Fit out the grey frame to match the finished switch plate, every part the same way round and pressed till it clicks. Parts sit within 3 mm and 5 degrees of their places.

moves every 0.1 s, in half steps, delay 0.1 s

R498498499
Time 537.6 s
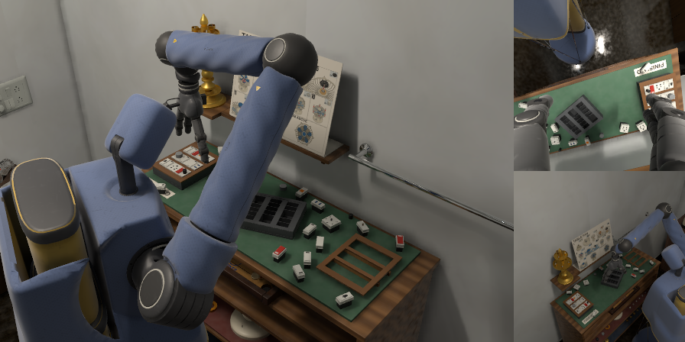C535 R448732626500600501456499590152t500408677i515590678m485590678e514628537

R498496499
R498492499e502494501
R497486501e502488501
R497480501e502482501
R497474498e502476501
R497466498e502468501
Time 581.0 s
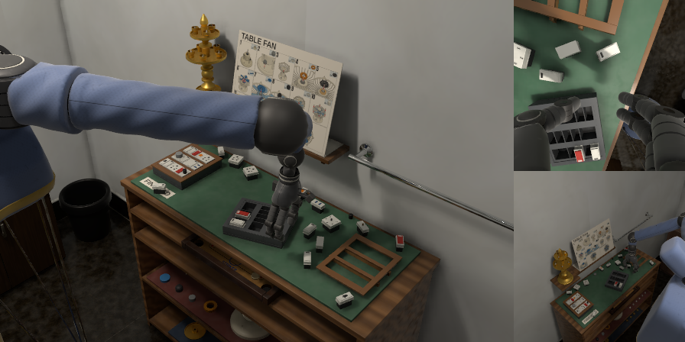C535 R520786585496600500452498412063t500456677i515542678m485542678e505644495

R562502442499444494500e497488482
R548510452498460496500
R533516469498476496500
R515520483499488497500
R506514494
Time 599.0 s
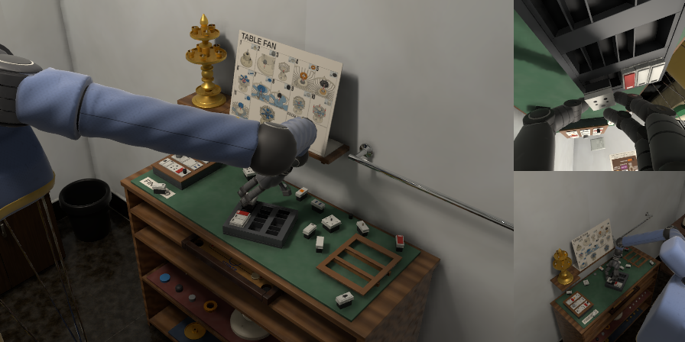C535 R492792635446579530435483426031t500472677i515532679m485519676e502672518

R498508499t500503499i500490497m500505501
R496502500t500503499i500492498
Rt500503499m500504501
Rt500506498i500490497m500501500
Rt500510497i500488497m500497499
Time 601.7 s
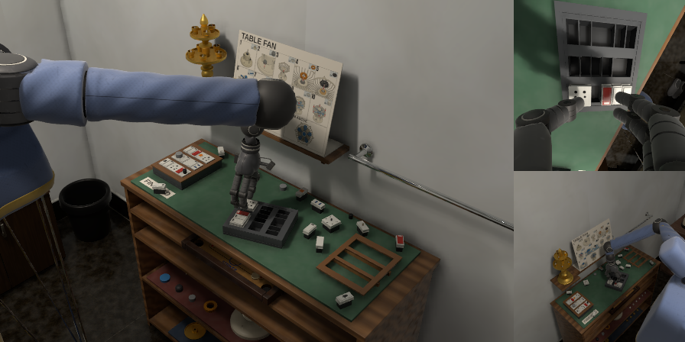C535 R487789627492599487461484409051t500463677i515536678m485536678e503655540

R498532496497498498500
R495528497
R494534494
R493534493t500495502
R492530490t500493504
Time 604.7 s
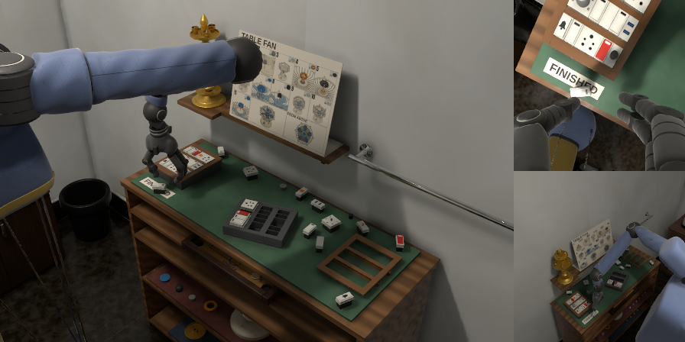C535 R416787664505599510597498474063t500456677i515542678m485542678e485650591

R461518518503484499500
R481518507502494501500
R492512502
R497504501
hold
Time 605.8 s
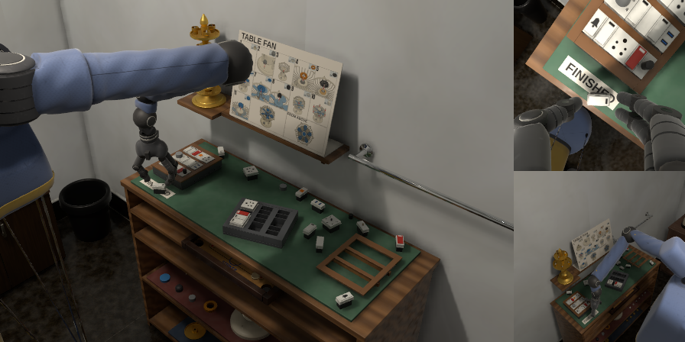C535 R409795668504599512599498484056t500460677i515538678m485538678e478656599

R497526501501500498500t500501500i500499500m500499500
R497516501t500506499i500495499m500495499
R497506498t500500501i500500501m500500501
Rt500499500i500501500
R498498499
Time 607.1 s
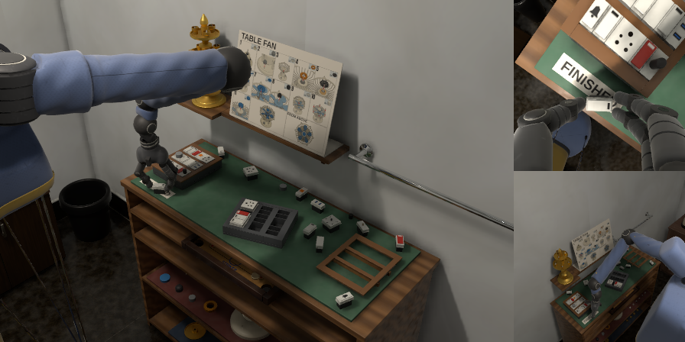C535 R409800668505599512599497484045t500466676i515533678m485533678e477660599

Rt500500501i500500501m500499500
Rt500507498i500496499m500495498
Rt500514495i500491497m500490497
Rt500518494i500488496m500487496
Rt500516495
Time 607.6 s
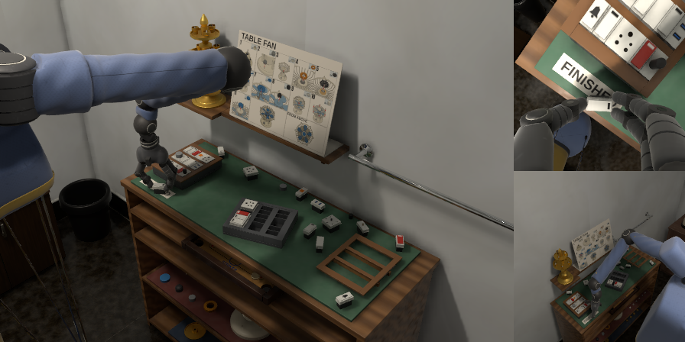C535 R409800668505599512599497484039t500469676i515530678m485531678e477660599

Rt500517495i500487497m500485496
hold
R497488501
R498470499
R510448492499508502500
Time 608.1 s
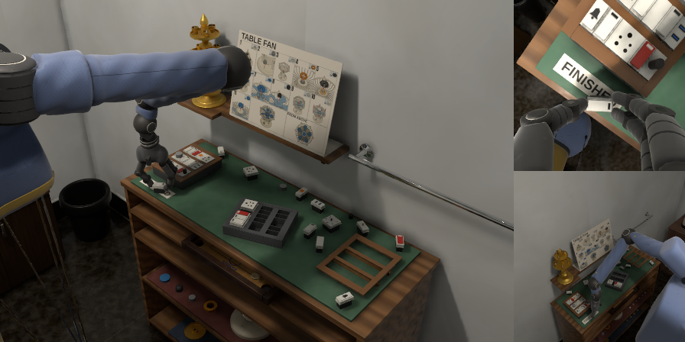C535 R409798668505599512599497484038t500470676i515530678m485531678e478658599

R530426478498526503500
R557430465499548506500
R584458448499570509500e560480407
R599482439496584510500
R596494440495590511500
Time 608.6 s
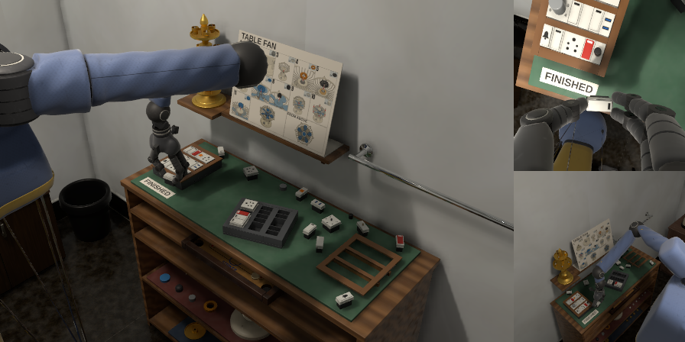C535 R424785659504599510583502445038t500470676i515530678m485531678e488651585

R590498445494594510500
R584498448493592507500
R578498450494594506500
R577498451495594504500e522508422
R579498452493594503500e519504427
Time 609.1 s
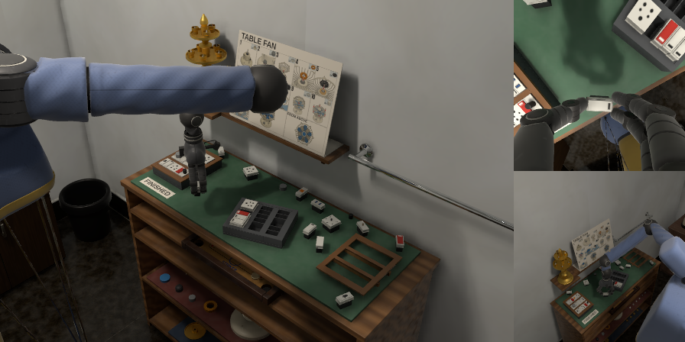C535 R451784642500600503499503400038t500470676i515530678m485531678e500654554

R576498453492592502500e515508434
R577498451492594502500e512510435
R578498450492594502500e510506438
R581496449490594501500e508506441
R584496448489594498500
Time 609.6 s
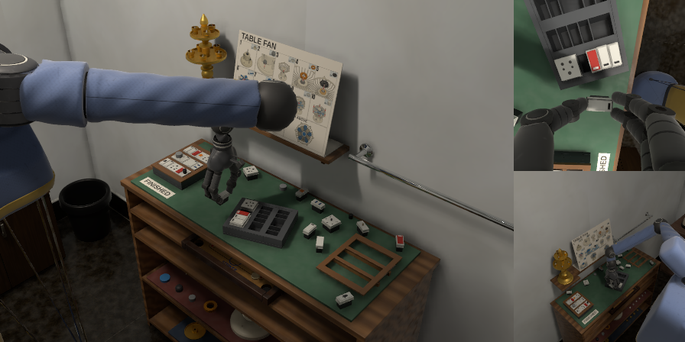C535 R471785630497600498428496431038t500470676i515530678m485531678e503655539

R586496448490594496500
R590498443489592495500
R595498441489586495500
R590498443490576496500e503494457
R578498450490560496500e505474477
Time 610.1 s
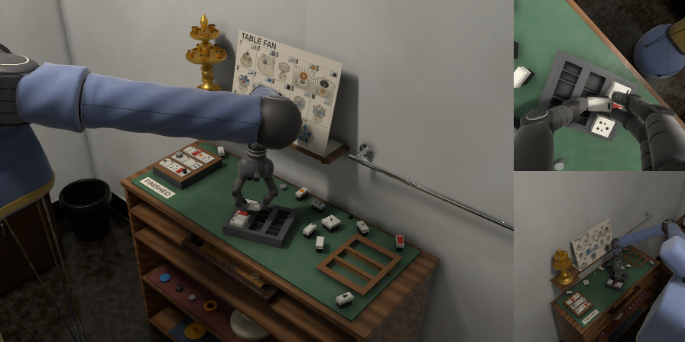C535 R500785613493599492402495518038t500470676i515530678m485531678e505656521

R562498461493540496500e504476486
R547502473496524495500e501492494
R528508482
R514506490
R503504495500500500500
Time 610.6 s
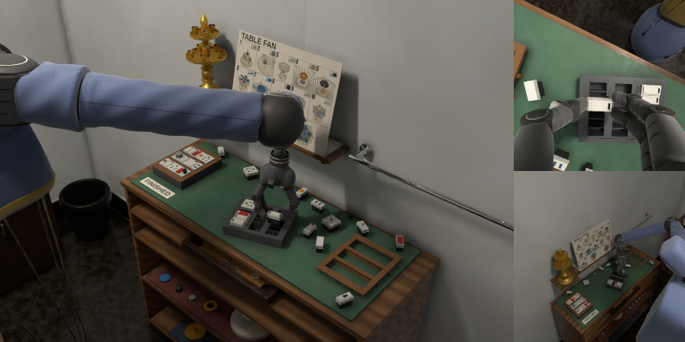C535 R511786606493599490408497538038t500470676i515530678m485531678e505653518

R498500499
hold
hold
hold
R496508500499498502500
R496520500500496504500
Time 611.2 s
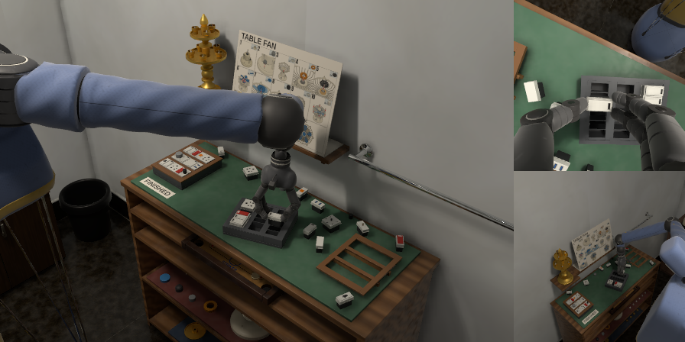C535 R512787605493599490408497538038t500470676i515530678m485531678e505654518

R496522500
R497518501
R497514501
R496508500
R496502500
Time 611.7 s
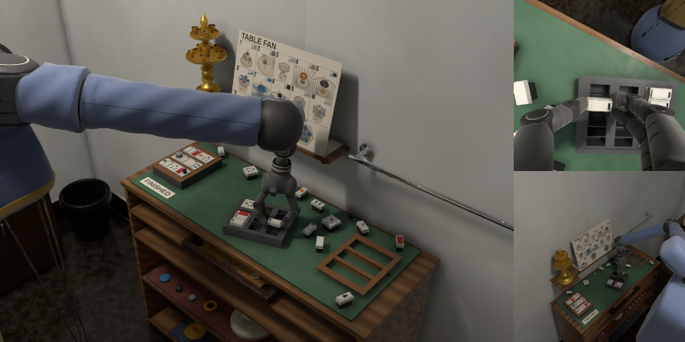C535 R511793605491599489407495537038t500470676i515530678m485531678e505657520

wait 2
Rt500509498i500493499m500493499
Rt500501500i500499500m500499500
Rt500499500i500501500m500501500
Rt500497500i500503500m500503500
Rt500497500i500504500m500504500
Rt500496500i500504500m500504500
Ri500503500
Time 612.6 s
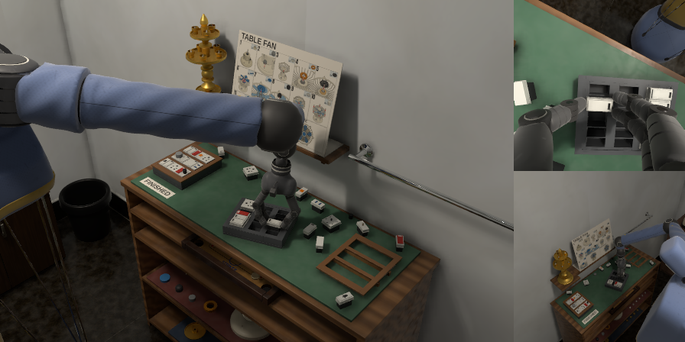C535 R511794605491599489407495536046t500466676i515534678m485534678e505657520

hold
Rt500498500i500501500
hold
R496486500
R494466501503500499500
R480456506511502505500
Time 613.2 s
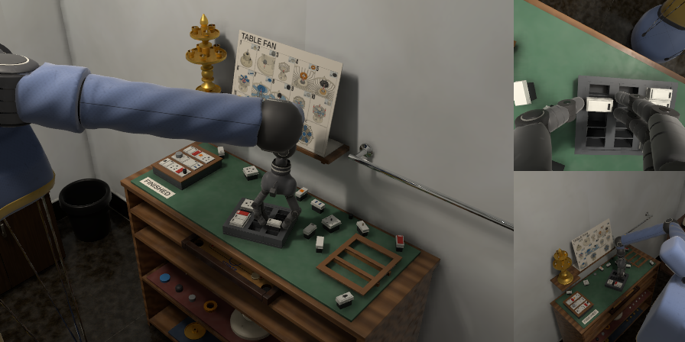C535 R511792605491599490407495536051t500462676i515536678m485536678e505656518

R455462512524504510500
R450484512526504511500
R469514509516502508500
R486532508e496518495
R492538505503500502500e497518508
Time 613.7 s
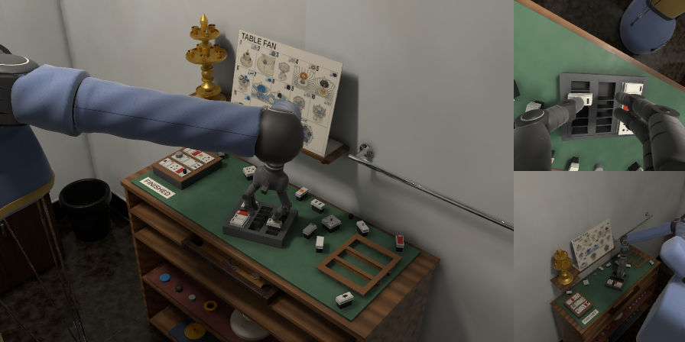C535 R503789608485599505408484537051t500462676i515536678m485536678e504657507

R496536502e497518505
R495538497t500497502e497520505
R495536497t500496503
Rt500494504
R492522497t500492504
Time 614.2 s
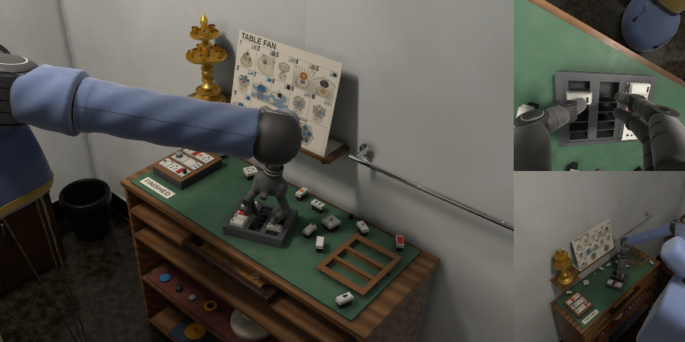C535 R503793609487599506408486537046t500468674i515536678m485536678e504658508

R490510496t500490505
R490500496t500489505
R492490497t500489504
R495490497
R498492496t500492501
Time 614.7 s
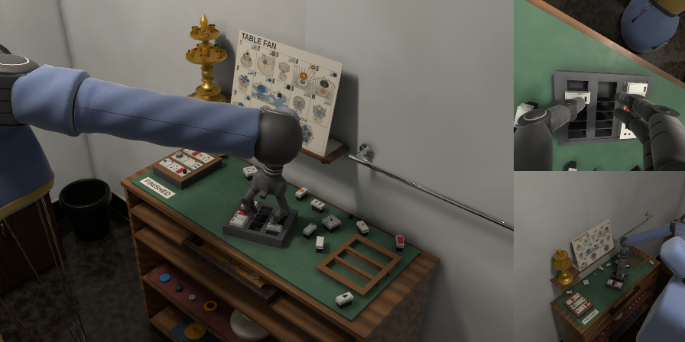C535 R502791609486599506408484537051t500462678i515536678m485536678e504658507

hold
Rt500498499
Rt500503498
R498490499t500500498i500506500m500506500
R504478498500498500500t500500499
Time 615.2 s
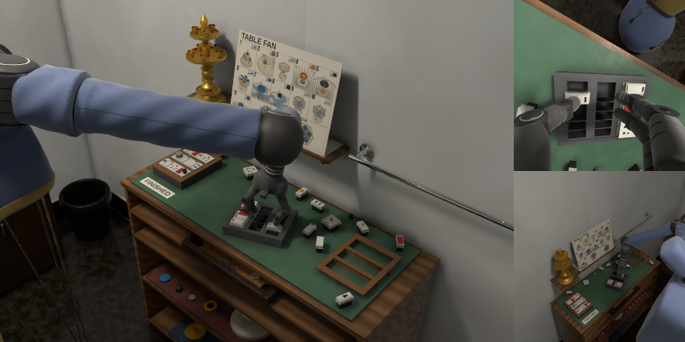C535 R502791609484598507409483537058t500456678i515536678m485536678e504657506

R523472489502480497500t500499499
R550476477505452491500
R568484469506432490500e504472500
R568492469506420490500e505472508
R563496473505414489500e502480508
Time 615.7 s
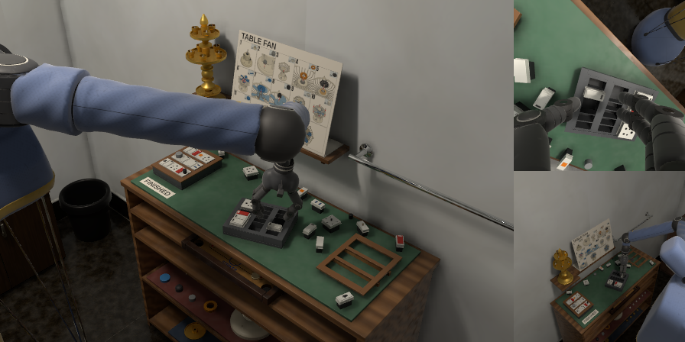C535 R515786603487599505401487498063t500456676i515542678m485542678e505650504

R559496473505414489500e504480512
R556496474504416490500
R556496474502416489500
R559496473502416489500
R556498474500420493500
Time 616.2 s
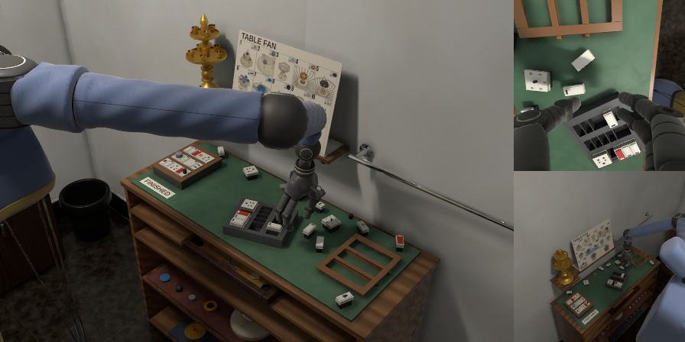C535 R532786596494600501433497426063t500456676i515542678m485542678e506645506

R554502474499432494500e502486523
R549510478499444494500
R538518484499458494500
R519520488498478496500
R508514495
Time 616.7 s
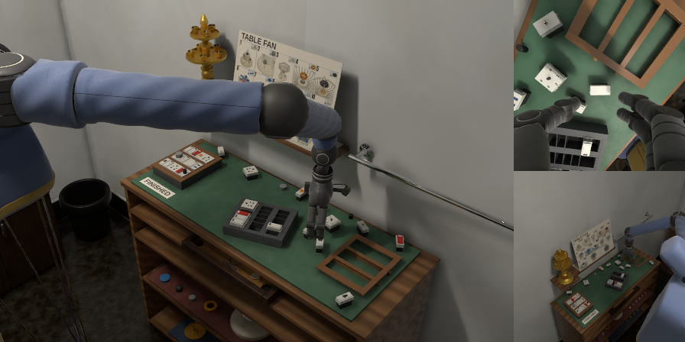C535 R545789590499600498479498402063t500456676i515542678m485542678e506642509

R498506499
R496500500501500498500
hold
hold
hold
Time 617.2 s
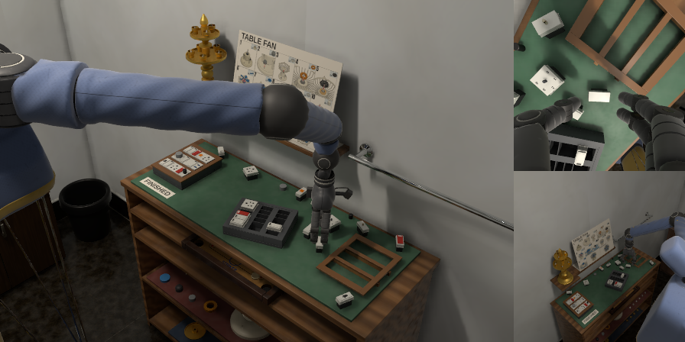C535 R546791590500600498482498402063t500456676i515542678m485542678e506644510

R498508499t500505500i500495500m500495500
R498520499
R498530499t500501500i500499500m500499500
R499532502t500505499i500496499m500496499
R497526501t500501500i500499500m500499500
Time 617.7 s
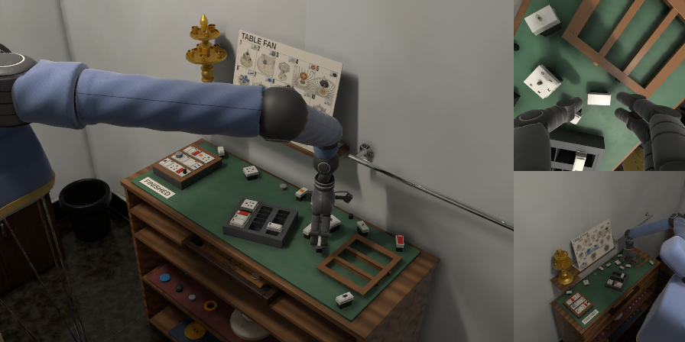C535 R546797590500600497482497402056t500460676i515538678m485539678e506647513

R497514498t500507499i500494499m500494499
Rt500499500i500501500m500500501
Ri500501500m500501500
R497496501t500497501
Rm500501500
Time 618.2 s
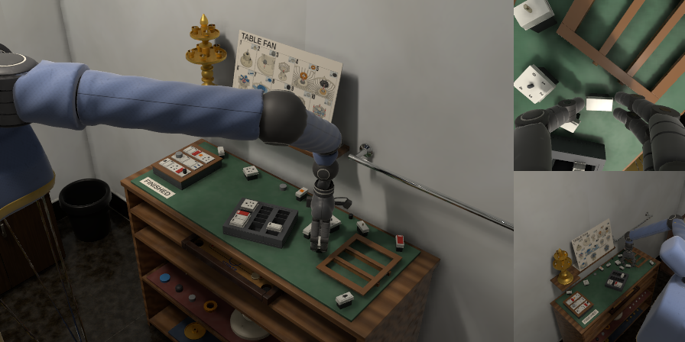C535 R546800590500600498482498402052t500462676i515536678m485536678e506649513

hold
hold
Rt500508500i500492500m500492500
Rt500502500i500499500m500499500
Rt500507498i500495499m500494499
Rt500505500i500496500m500495500
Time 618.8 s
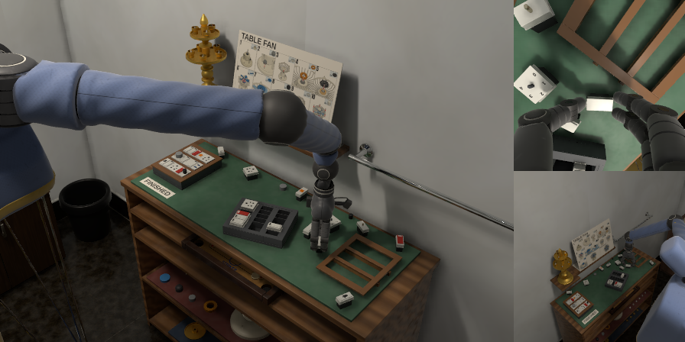C535 R546800590500600498482498402045t500466676i515533678m485533678e506649513

Rm500495500
Rt500499500i500501500m500500501
Rt500506498i500496499m500495498
Rt500513496i500491498m500490497
Rt500517495i500487497m500487496
hold
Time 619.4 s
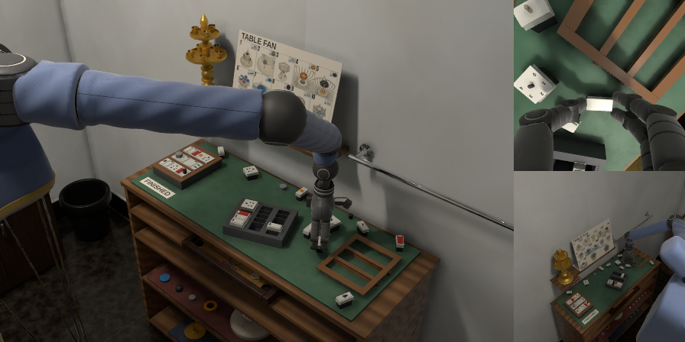C535 R546800590500600498482498402040t500468676i515531678m485531678e506649513

Rt500517495i500487497m500486497
hold
R497488501
R497474501m500486496
R491454504500492500500
R478430512500480500500
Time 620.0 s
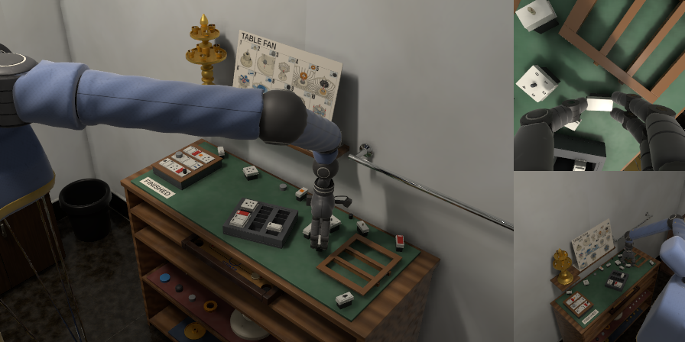C535 R546797590500600498483498402038t500469676i515530678m485530678e506646511

R454428528500462500500e504458505
R431448547500438500500e503460525
R418470557499422502500
R414488560499416502500
R415498558500416500500
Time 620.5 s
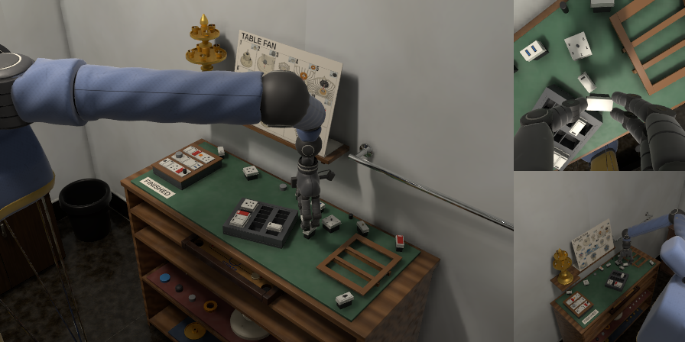C535 R530784601501600498535498406038t500469676i515530678m485530678e507636516

R413498557500416500500e498510541
R416496556499422502500
R422496550499434502500
R432498545500450500500
R445502536500468500500
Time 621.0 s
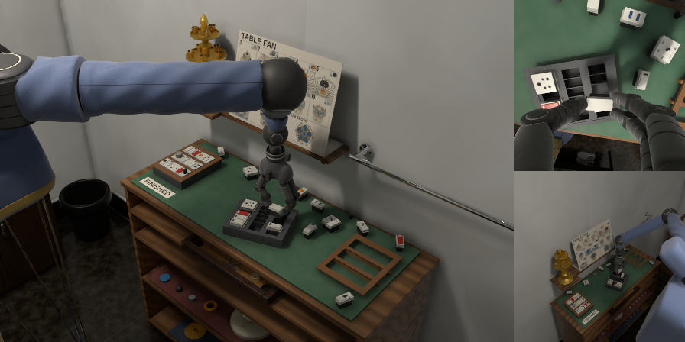C535 R511784615503600499585497448038t500469676i515530678m485530678e506636527

R460504527501482503500
R474508515
R487508506
hold
R497498501
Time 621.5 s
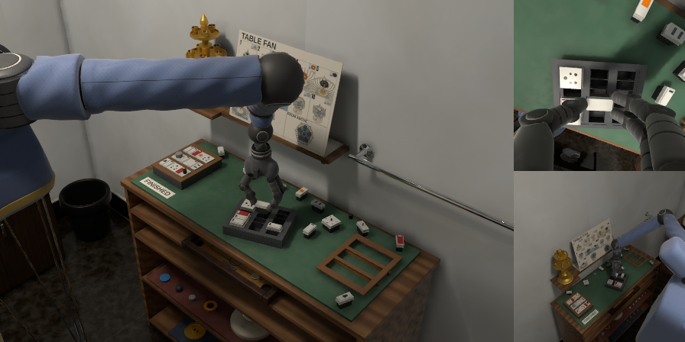C535 R501787621502600499593498463038t500469676i515530678m485530678e506637534

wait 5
R498496499
hold
hold
hold
R497508501499498497500
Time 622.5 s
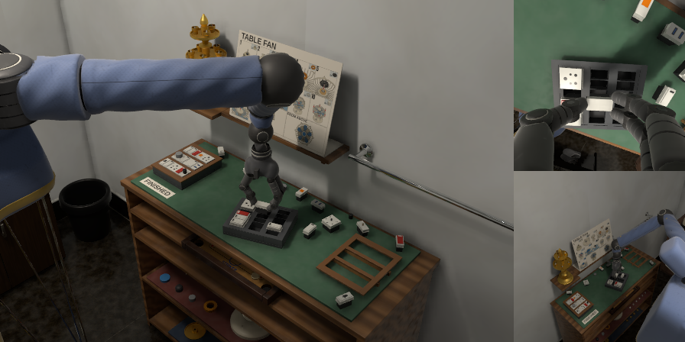C535 R501787621502600499593498462038t500469676i515530678m485530678e506637534

R496520502
R496522502
R497520501
R497516498
R498510499501500498500
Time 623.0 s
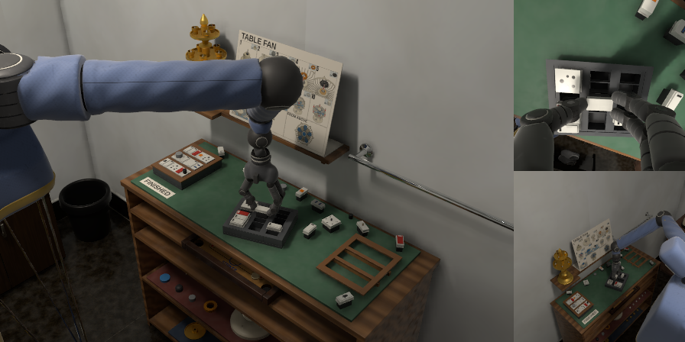C535 R501792621503600499593497463038t500469676i515530678m485530678e505640536

hold
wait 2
R498498499t500513496i500491497m500490497
Rt500504499i500497499m500496499
Rt500499500i500501500m500501500
Rt500498500i500502500m500502500
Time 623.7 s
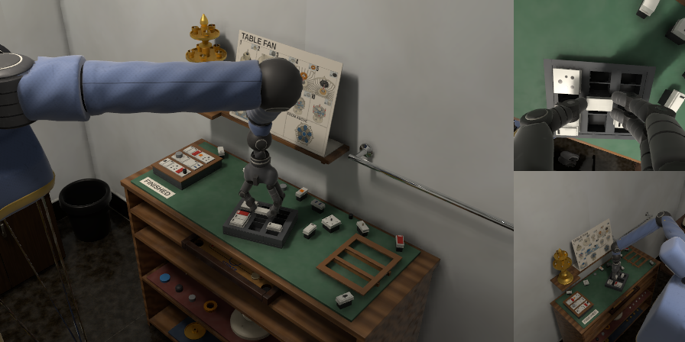C535 R501793621503600499593496463040t500468676i515530678m485530678e505641536

Rt500497500i500503500m500504500
Rt500497500i500504500m500504500
Rt500496500i500504500m500504500
hold
R497492501i500502500
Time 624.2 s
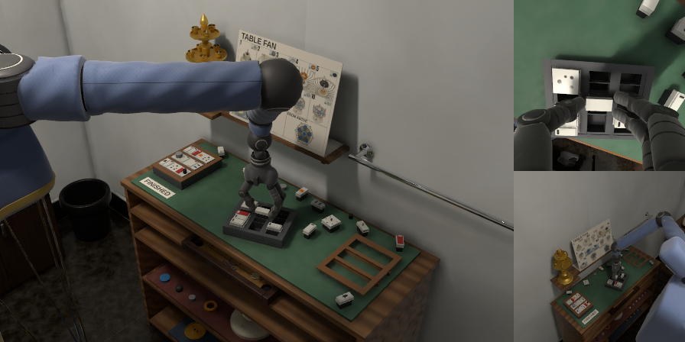C535 R502794621504600499593496463048t500464676i515534678m485535678e505641536

R497476501
R504460498498500496500
R526460488494500487500
R544476478491502480500
R537502485493502481500
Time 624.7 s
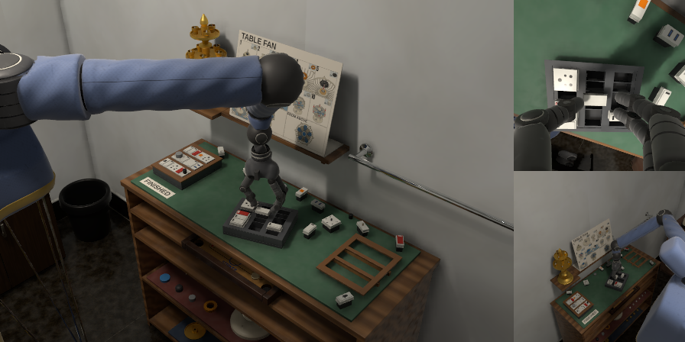C535 R506787620510599497592490463051t500462676i515536678m485536678e505636536

R516528493
R502538497498500496500
R499536497e495524523
R498536496t500498501
R498538496
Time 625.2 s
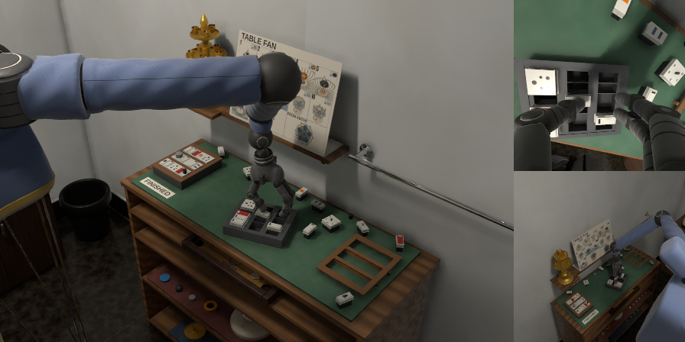C535 R510793618515599494591484463048t500465675i515536678m485536678e505640540

R500530496t500494503
R503526495t500492504
R504514493t500490505
R504502493t500489506
R500494496t500489505
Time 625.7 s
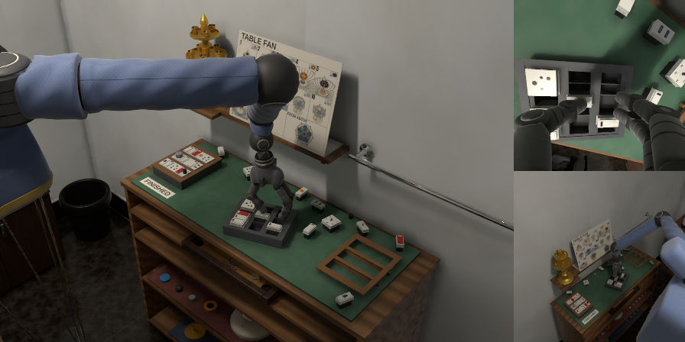C535 R510793619513599495592486463047t500467674i515536678m485536678e505640539

R495488497t500490504
R492490497
hold
Rt500498500
Rt500500499
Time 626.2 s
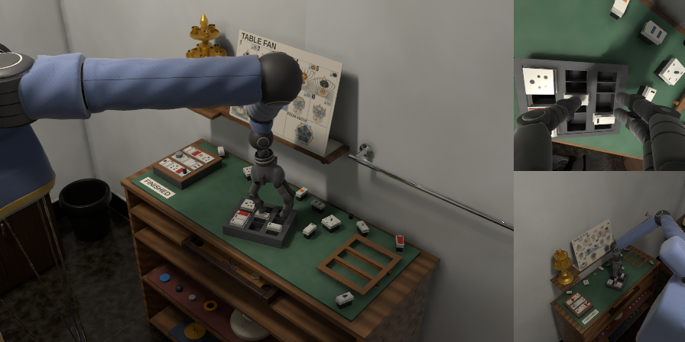C535 R510791618516599494591483463057t500456680i515536678m485536678e505638539

Rt500501498
Rt500504498
R500490500t500499498i500506500m500506500
R504476498500504500500
R517470492504524500500t500498499
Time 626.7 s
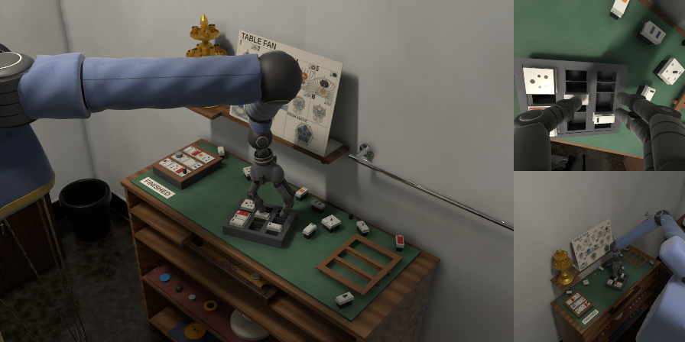C535 R511789618516598493591483462060t500457677i515540678m485540678e505637538

R536478484512554500500
R546486479516576501500
R546492479516584501500e503522453
R542496481515590502500e501524456
R538496484517592503500e501526456
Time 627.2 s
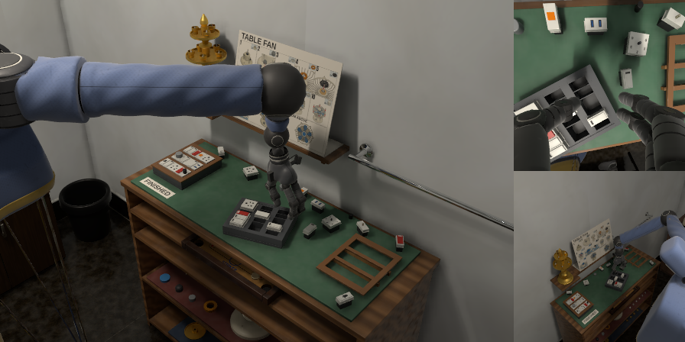C535 R521786613512599497552491415063t500457676i515542678m485542678e506640527

R538496484515592502500
R539496482514592504500
R539496482513588506500
R538502481510580506500
R536506484509568505500
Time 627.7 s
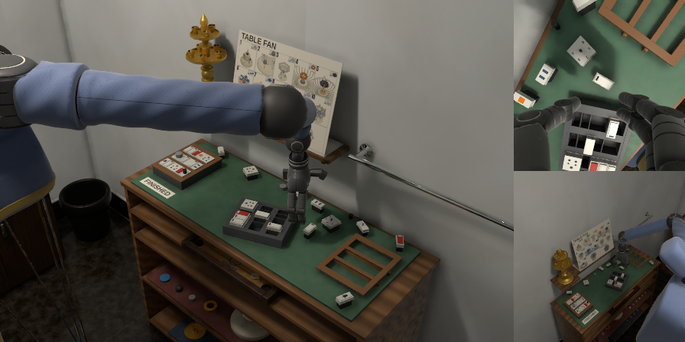C535 R534787608506600503462505408063t500457676i515542678m485542678e506648513

R532512487507554504500e497520493
R520516491503538502500
R509516496502520501500
R502514497
hold
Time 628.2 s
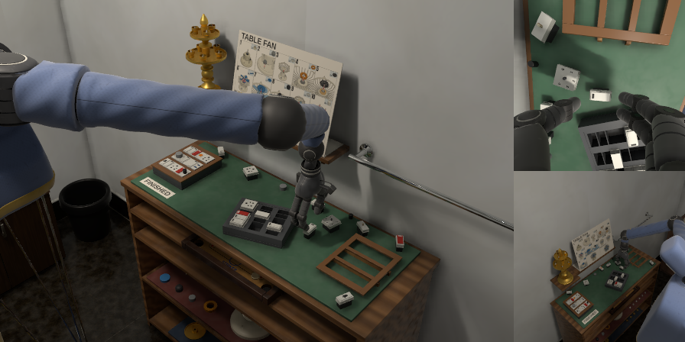C535 R540791606504600504436506423063t500457676i515542678m485542678e505651512

R497498501
hold
hold
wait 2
R498506499500502500500t500504500i500496500m500496500
R498518496t500505500m500495500
